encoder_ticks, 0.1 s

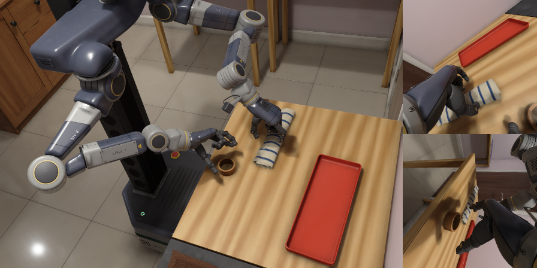R joints 91 74 -123 130 34 -22 -36, 405 -178 65, 74 -9 -67, 12 99 0, 96, tips 15 -12 123, 23 105 125, 6 106 126, -10 40 66, -21 39 60. L joints 8 70 -84 88 33 -80 79, 519 -74 70, 3 -11 -99, -100 5 -3, 39, tips 16 -9 121, 15 -84 119, 6 -43 74, -10 -40 66, -21 -39 59. Torso joints 504. Base. Camera 781 -857 1027, -37 57 -73, 91 38 -16
3081,2885,654,3523,2435,1803,1633,96,15,-12,123,23,105,125,6,106,126,-10,40,66,-21,39,60,2134,2844,1093,3045,2425,1141,2949,39,16,-9,121,15,-84,119,6,-43,74,-10,-40,66,-21,-39,59,504,0,0,2048

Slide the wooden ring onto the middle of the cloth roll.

3080,2886,654,3523,2437,1803,1634,96,15,-12,124,23,106,124,6,107,126,-10,40,66,-21,39,60,2080,2872,1099,2986,2456,1091,2919,42,14,-8,118,15,-86,119,6,-44,74,-10,-40,66,-21,-39,60,504,0,0,2048
